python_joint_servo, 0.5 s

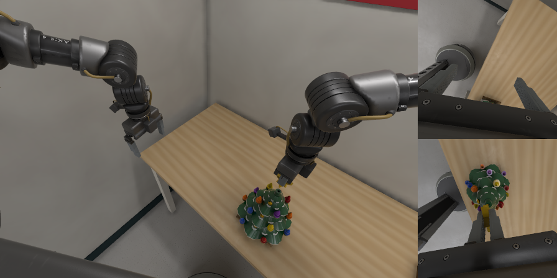R joints 108 21 -113 121 -68 6 131, 439 -148 335, 0 0 -100, 84 -55 0, 10. L joints 114 38 -126 110 -64 11 49, 501 301 338, 0 0 -100, 94 -34 0, 110. Torso joints 939. Base. Camera 128 16 814, 66 13 -74, 19 -98 0
right.servo_j([1.883, 0.361, -1.969, 2.109, -1.185, 0.107, 2.289])
right.gripper.move(0.010)
left.servo_j([1.989, 0.659, -2.199, 1.917, -1.121, 0.190, 0.848])
left.gripper.move(0.110)
torso.move(0.939)
base.move(0.000, 0.000, 0.000)

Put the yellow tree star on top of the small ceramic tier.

right.servo_j([1.818, 0.361, -1.995, 2.098, -1.171, 0.030, 2.276])
right.gripper.move(0.006)
left.servo_j([1.989, 0.660, -2.200, 1.918, -1.120, 0.189, 0.847])
